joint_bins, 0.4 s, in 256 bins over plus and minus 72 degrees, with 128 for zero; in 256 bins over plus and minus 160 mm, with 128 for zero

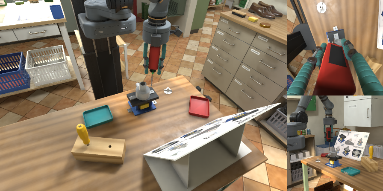R joints -30 25 21 120 -12 46 54, 499 110 228, -2 0 -100, 87 50 -1, 48. Torso joints 850. Base. Camera 1007 -186 637, -64 32 -70, 43 90 2

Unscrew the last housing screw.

128 128 130 126 128 128 128 76 128 128 128 128
